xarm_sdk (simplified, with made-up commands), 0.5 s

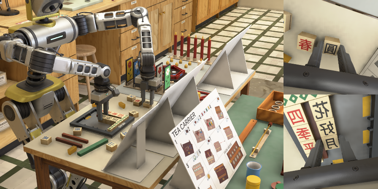R 393 -29 34, -1 0 -100, 10 -99 0, 35. L 464 213 29, 0 0 -100, 99 16 0, 31. Base. Camera 1509 -1317 879, -53 75 -40, 82 58 0
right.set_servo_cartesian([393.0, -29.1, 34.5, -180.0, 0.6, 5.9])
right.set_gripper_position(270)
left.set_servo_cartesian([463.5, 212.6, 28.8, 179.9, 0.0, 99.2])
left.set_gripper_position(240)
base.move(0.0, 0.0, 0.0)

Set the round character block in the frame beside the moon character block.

right.set_servo_cartesian([399.6, -66.1, 69.4, -179.9, 0.5, 5.9])
left.set_servo_cartesian([449.3, 179.8, 79.0, 180.0, 0.1, 86.5])
left.set_gripper_position(178)
base.move(-0.1, 0.0, 0.0)
